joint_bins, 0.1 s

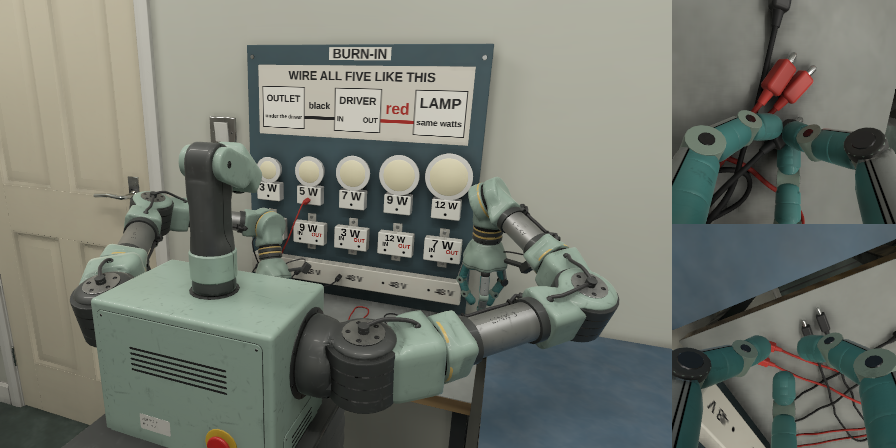R joints 97 55 -73 96 -141 138 42, 509 -350 133, 12 -1 -99, -60 80 -8, 24, tips 0 -20 147, 17 10 147, -17 10 147. L joints 103 33 -109 91 -80 93 -120, 462 123 21, -34 -28 -90, -69 -57 44, 5, tips 0 8 143, 12 -3 145, -12 -2 146. Torso joints 197. Base. Camera -505 -367 583, 91 32 -28, 34 -94 2

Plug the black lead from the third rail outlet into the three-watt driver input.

128 128 128 128 128 128 128 43 128 128 128 128 128 128 128 128 128 129 128 129 129 129 129 129 9 128 127 127 127 128 127 130 129 126 128 128 128 128
